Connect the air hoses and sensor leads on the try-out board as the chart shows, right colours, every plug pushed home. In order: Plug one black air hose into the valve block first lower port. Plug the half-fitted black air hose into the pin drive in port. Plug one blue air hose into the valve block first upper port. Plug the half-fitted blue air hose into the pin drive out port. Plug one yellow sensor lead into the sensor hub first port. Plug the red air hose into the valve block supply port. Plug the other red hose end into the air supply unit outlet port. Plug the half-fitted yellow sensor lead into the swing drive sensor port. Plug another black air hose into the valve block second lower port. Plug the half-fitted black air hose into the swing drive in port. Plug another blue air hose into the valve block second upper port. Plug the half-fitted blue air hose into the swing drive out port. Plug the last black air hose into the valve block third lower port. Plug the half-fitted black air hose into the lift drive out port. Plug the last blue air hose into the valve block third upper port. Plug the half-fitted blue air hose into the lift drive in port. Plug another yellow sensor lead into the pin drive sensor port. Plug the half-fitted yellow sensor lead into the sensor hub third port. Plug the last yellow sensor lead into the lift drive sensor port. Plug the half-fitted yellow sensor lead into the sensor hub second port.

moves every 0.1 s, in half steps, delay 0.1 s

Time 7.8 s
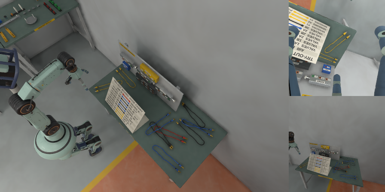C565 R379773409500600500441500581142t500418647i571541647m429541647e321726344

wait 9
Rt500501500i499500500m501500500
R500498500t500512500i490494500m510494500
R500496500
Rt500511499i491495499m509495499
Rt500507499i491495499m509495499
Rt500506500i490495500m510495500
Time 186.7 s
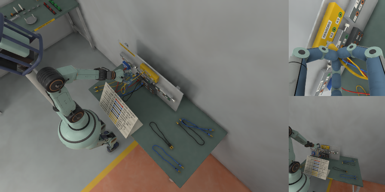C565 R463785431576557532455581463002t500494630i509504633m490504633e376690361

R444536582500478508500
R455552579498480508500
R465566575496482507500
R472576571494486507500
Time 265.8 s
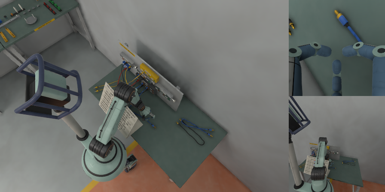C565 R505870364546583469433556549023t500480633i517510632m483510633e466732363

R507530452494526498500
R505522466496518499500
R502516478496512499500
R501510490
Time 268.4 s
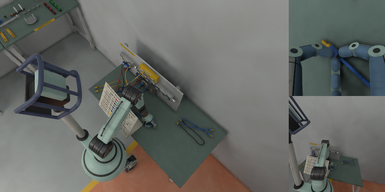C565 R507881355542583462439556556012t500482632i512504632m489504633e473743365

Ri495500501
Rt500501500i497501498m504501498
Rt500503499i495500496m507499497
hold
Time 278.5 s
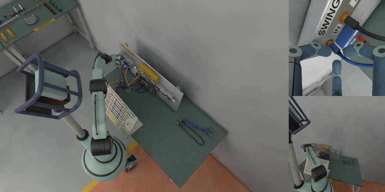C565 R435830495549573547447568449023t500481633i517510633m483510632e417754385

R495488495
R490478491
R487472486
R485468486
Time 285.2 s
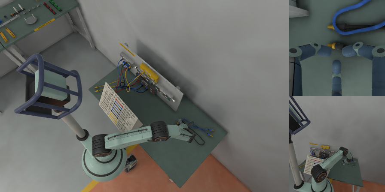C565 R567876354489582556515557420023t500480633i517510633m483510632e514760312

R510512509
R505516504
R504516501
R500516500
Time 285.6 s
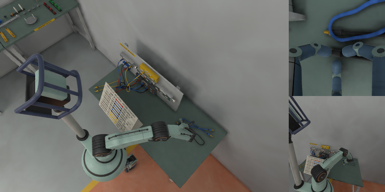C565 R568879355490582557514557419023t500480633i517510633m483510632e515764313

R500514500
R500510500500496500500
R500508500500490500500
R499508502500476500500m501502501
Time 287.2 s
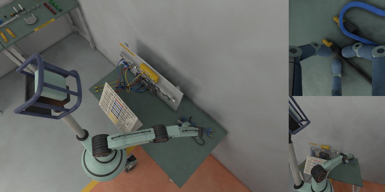C565 R567880354461582541557557441022t500480633i516510632m483509632e516787315

R496518507501492502500i497498501m504499501
Rt500505500i497498501m505500500
R495518505t500499500i496498500m506499500
Rt500499500i496498500m506499499
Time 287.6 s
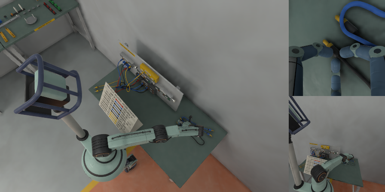C565 R567881355460582540559557443014t500484632i512506632m486506633e516790315

Ri496498501m506500500
Rt500499501i500502500m506500500
Ri498501500m502502500
Rt500503499i495500497m505501497
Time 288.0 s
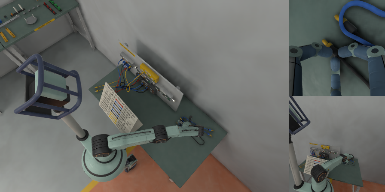C565 R567881355460582540559557443012t500482632i512504632m489503633e516791315

Rt500504499i494499497m506500497
Rm506500497
R495510503i494499497
R495504503
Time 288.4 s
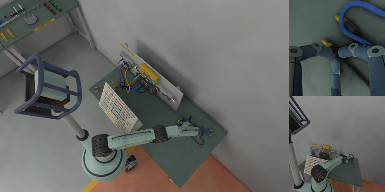C565 R567881355460582540559557443011t500484631i512505632m489504632e516791315

R496496501
R496486501t500503499i492497496m507498496
R498474499
R500470500t500503499i493497496m507497496
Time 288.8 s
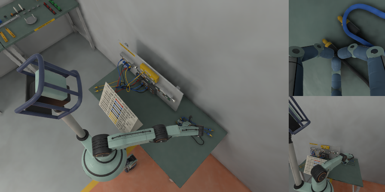C565 R567877355459582541559557443007t500486630i510504632m490504632e516786315

R500482500i493497496
R500494500m508498495
Rt500502499i492497495m508497495
hold
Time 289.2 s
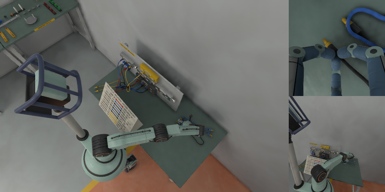C565 R567875355459582541559558443006t500488630i510504632m490503632e516784315

Rt500502500
R499498498500498500500t500503499i491496494m510497494
R490480491499494502500t500504498i488495492m512496492
R480460482501488502500t500504498m512495491
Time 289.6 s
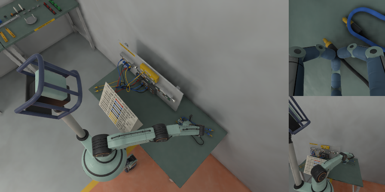C565 R565872354457581539560558445003t500491628i510502632m491502632e516782315

R473440470501482504500t500503499i487495491m513496491
R467426460500476506500
R465414455500472506500t500503500
R461410452500472506500m513496491
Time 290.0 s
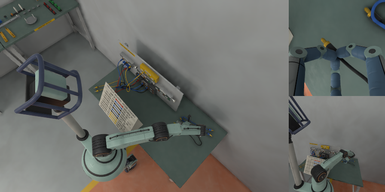C565 R559858346449580533566560455002t500491629i509502633m491502633e515766313

R461410454502472507500i487496491
R461408454503470505500t500503499
R460404456503466503500i486495491m514496491
R463406459501464502500
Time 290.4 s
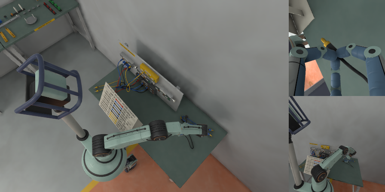C565 R549836335441578521573563474002t500492629i509502633m491502633e510749311

R469404463502458499500
R473400468504452495500t500504498i486495490m514495490
R480402476502448492500
R484406481501444490500
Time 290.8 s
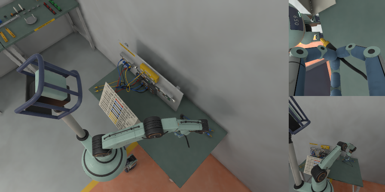C565 R545818328440580505580560499002t500492630i509502634m491502634e502733313

R490406483501440490500
R493406486498440491500m515495490
R497404487496440491500
R499406489496438493500
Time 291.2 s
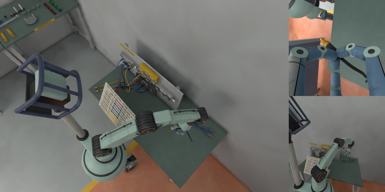C565 R543797324451585480577553535002t500492630i509502634m491502634e492721316

R498410491493440494500
R498416491491440495500i485495489m515495489
R498428493491436495500
R497446495490436497500
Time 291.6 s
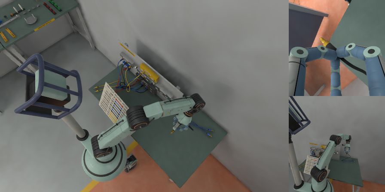C565 R544778321472584454552553567001t500492630i509502634m491501634e482712319

R497470497490436497500
R499494498490436499500
R499516502490436499500
R498532506489434501500
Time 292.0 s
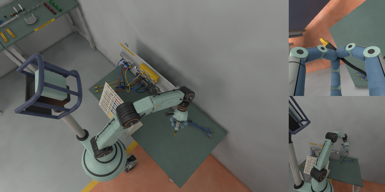C565 R544777321495581442521558579001t500492630i509502634m491501634e471705321

R495546511489434501500
R494550513491438504500
R495530509495462503500
R499510504
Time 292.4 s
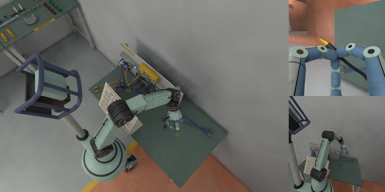C565 R544786323519577439487563576001t500492630i509502634m491502634e463701321

hold
hold
hold
hold
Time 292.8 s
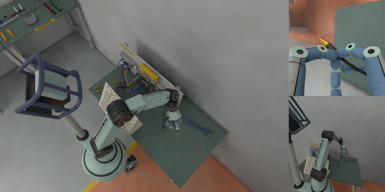C565 R544786323519577439487563576001t500492630i509502634m491502634e463701321

hold
R492528512495474503500
R485560525492448506500
R475576539490440506500
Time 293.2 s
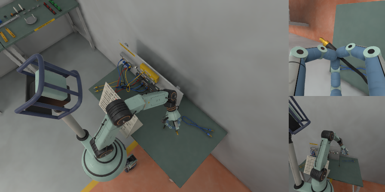C565 R542794327531575442467566568001t500492630i509502634m491501634e461700321

R468578547492444506500
R465580553494452507500
R462580556496460505500
R459578559499466504500
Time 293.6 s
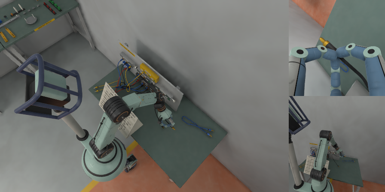C565 R534811339547574452444567549001t500492630i509502634m491501634e460702327

R457578561501466502500
R458576563501468502500
R460574564501468504500
R463572569501464504500
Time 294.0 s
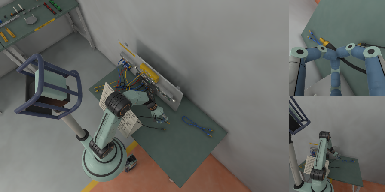C565 R525828353555575465432565534001t500492630i509502634m491501634e461707337

R464570573501460504500
R464566577501456504500
R465560582501454504500
R468556587501452504500
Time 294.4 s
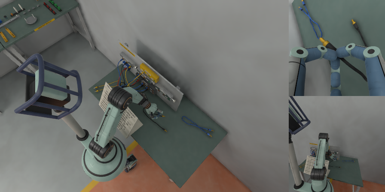C565 R518842371562577483423563509001t500492630i509502634m491501634e461714348

R470552589499450504500
R470550589499448504500
R470546589498448501500
R469546591498446499500
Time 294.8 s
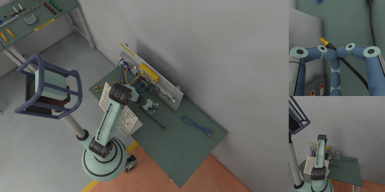C565 R511852388562578502423562482001t500492630i509502634m491501634e460722357

R469546591499446498500
R471542585499450496500
R473536578500454494500
R473532567500460494500
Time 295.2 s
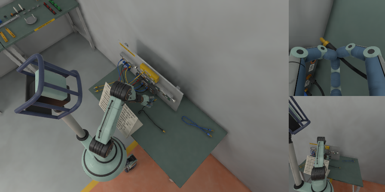C565 R504862407559577523437563454001t500492630i509502634m491501634e458730366

R476526558502466494500
R480520544502472494500
R485514533501478496500
R489510524501486498500
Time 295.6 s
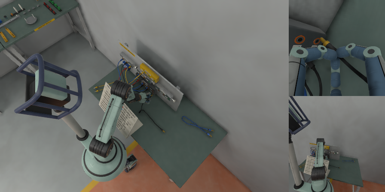C565 R499867417556575535450564442001t500492630i509502634m491502634e457736370

R494506515502490499500
hold
hold
hold
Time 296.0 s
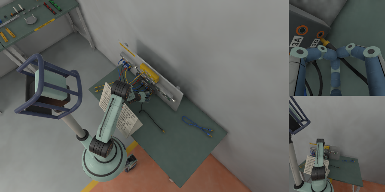C565 R498868419554574539453565440001t500492630i509502634m491502634e458737370

R500500500
R500500500498500499500
R504500501493500502500
R507500504490500508500
R508500502489500509500
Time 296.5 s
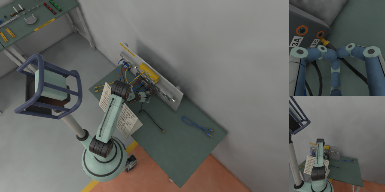C565 R499868419553577535452561438001t500492630i509502634m491502634e458736370

R506500502490500508500
R504500501493500504500
hold
hold
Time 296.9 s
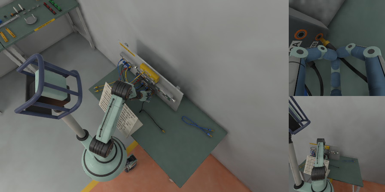C565 R500868419550581531450556434001t500492630i509502634m491502634e459736369

hold
R501498502501502502500
R503498505503504503500
R505498505
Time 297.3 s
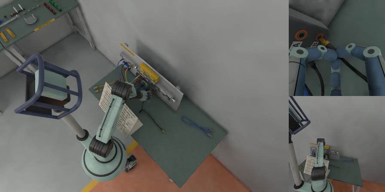C565 R500868420549581531448556436001t500492630i509502634m491502634e459735369

R507500506
R512500509503498497500
R515500514508498492500
R519498520514498487500t500504498
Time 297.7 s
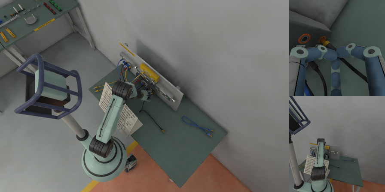C565 R502868422551579534450559437001t500492630i509502634m491502634e460737369

R521498522514496485500
R523496523511498489500t500504498
R521498522
R518500517
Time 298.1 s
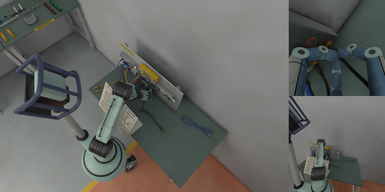C565 R504867424555573540454566441001t500494629i509505634m491505634e460739371

hold
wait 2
Ri485491490
R513500512
R505500505
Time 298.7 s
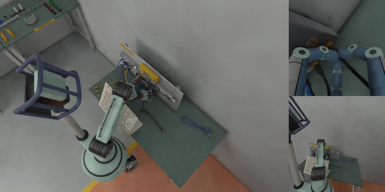C565 R504867424555573540455567441001t500495629i509506634m491505634e460739371

R500500500
R498500499
R500498500t500501498i487494490m513494490
R500498500t500496500i495499494m505499494
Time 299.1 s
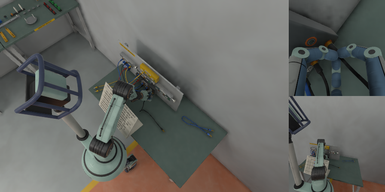C565 R503867423556573540455567441001t500493630i509503634m491503634e460739371

Rt500490502i505504497m496505497
Rt500488503i508506498m492507498
Ri509507499m492507499
Ri506504501m494504501
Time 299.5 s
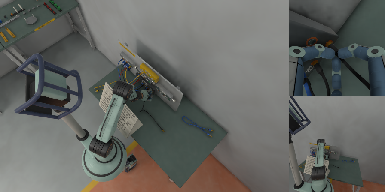C565 R503867423556573540455567441019t500482632i515508632m485509632e460739371

Ri502502501m498501501
Ri500500501
R498498499
R497492497
R491482495
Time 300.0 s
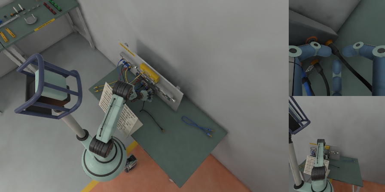C565 R503867423556573540455567441023t500480633i517510633m483510633e459738370

R488474492
R484470489
R480468488
R484476489
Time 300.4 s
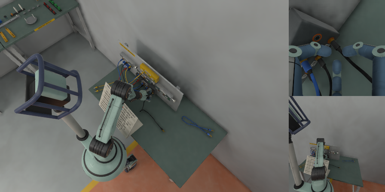C565 R499860421556572540455567441023t500480633i517510633m483510633e457732368

R493488496
hold
hold
hold
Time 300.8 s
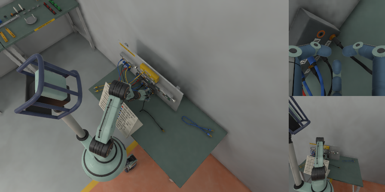C565 R498859421556573540455567441023t500480633i517510633m483510633e456731367

R508492488505512505500
R515482475509528511500
R525478463515542514500
R530482452516552517500
